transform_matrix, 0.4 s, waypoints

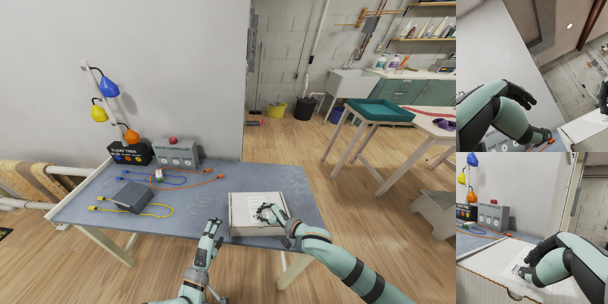R 438 -75 89, 15 69 -71, 94 12 32, 10, tips 16 31 103, 17 52 105, 4 55 104. L 336 64 152, 81 -31 -50, -56 -16 -81, 45, tips 13 -11 105, 18 -68 106, 3 -68 105. Base. Camera 118 10 647, 78 9 -62, 11 -99 -1
right matrix: -0.309 0.939 0.151 0.438 0.712 0.123 0.692 -0.075 0.631 0.321 -0.706 0.089; gripper: 0.010; thumb: 0.016 0.031 0.103; index: 0.017 0.052 0.105; middle: 0.004 0.055 0.104
left matrix: -0.171 -0.559 0.811 0.336 -0.936 -0.164 -0.311 0.064 0.307 -0.812 -0.496 0.152; gripper: 0.045; thumb: 0.013 -0.011 0.105; index: 0.018 -0.068 0.106; middle: 0.003 -0.068 0.105
base: 0.000 0.000 0.000

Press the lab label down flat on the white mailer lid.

right matrix: -0.296 0.945 0.138 0.440 0.718 0.125 0.684 -0.074 0.629 0.302 -0.716 0.090; gripper: 0.000; thumb: 0.014 0.040 0.100; index: 0.017 0.044 0.102; middle: 0.004 0.050 0.104
left matrix: -0.170 -0.561 0.810 0.338 -0.936 -0.164 -0.311 0.064 0.307 -0.811 -0.498 0.151
